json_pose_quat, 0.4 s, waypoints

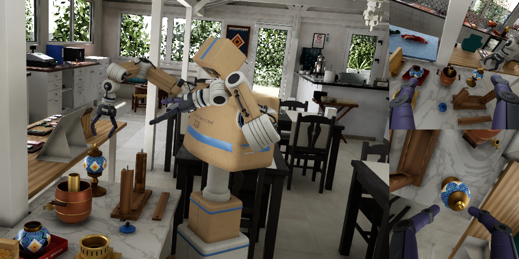R 409 -416 313, 13 -6 -99, 97 -21 14, 50, tips 0 -34 146, 0 33 146. L 377 122 531, 58 -71 -40, -61 -71 35, 126, tips 0 75 146, 0 -74 147. Base. Camera 977 1363 792, -51 -83 -22, -86 50 8
{"right": {"position": [0.409, -0.416, 0.313], "rotation": [0.064, 0.776, 0.627, 0.030], "gripper": 0.050, "thumb": [0.000, -0.034, 0.146], "index": [0.000, 0.033, 0.146]}, "left": {"position": [0.377, 0.122, 0.531], "rotation": [0.326, 0.812, -0.201, 0.440], "gripper": 0.126, "thumb": [0.000, 0.075, 0.146], "index": [0.000, -0.074, 0.147]}, "base": [0.000, 0.000, 0.000]}

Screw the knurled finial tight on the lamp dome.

{"right": {"position": [0.387, -0.380, 0.325], "rotation": [0.123, 0.691, 0.709, 0.067]}, "left": {"position": [0.377, 0.122, 0.530]}}
